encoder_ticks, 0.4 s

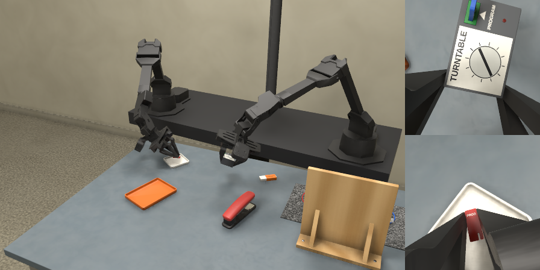R joints 27 35 92 48 60 69, 424 -143 33, -24 59 -77, 94 34 -2, 11. L joints 33 32 76 22 59 48, 479 117 105, 3 -40 -91, -40 83 -38, 44. Camera 1488 631 773, -76 -47 -45, -51 86 -2
2350,2448,3095,2591,2725,2835,11,2427,2410,2914,2300,2720,2593,44

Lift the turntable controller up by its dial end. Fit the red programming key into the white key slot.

2350,2449,3094,2591,2726,2835,1,2431,2400,2921,2300,2712,2539,34
